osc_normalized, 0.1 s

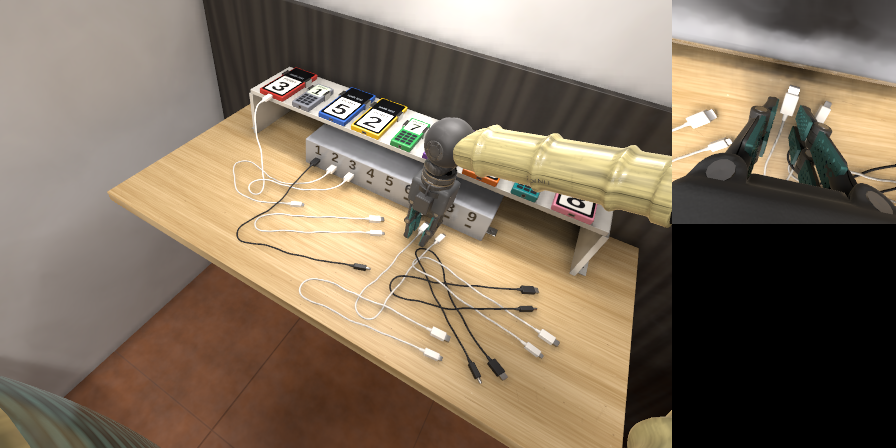R 729 -299 818, 0 0 -100, -48 -87 0, 26. Camera 145 -172 1427, 68 7 -73, 16 -98 6

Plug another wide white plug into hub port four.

[0.000, 0.000, 0.000, 0.000, 0.000, 0.000, 1.00]
